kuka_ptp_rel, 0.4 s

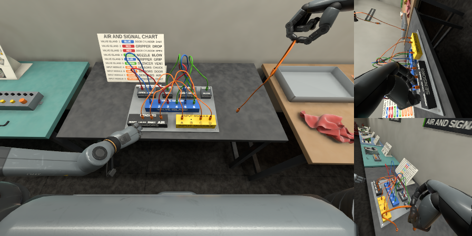R joints 86 100 -72 93 137 -71 -17, 544 -354 484, -19 27 -94, 81 59 0, 0, tips 17 37 108, 24 51 109, 6 45 63, -14 42 56. L joints 50 87 -113 129 -52 -42 73, 408 210 137, 62 28 -73, -45 89 -5, 25, tips 17 -26 123, 25 -67 125, 6 -67 125, -14 -68 121. Torso joints 773. Base. Head 0 57. Camera 120 0 714, 54 0 -84, 0 -100 0

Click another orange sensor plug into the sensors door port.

R: PTP_REL {A1 4.30, A2 0.25, A3 -4.19, A4 -0.12, A5 0.44, A6 0.15, A7 0.78}
L: PTP_REL {A1 -0.06, A2 -0.12, A3 0.00, A4 -0.14, A5 -0.08, A6 -0.03, A7 0.09}
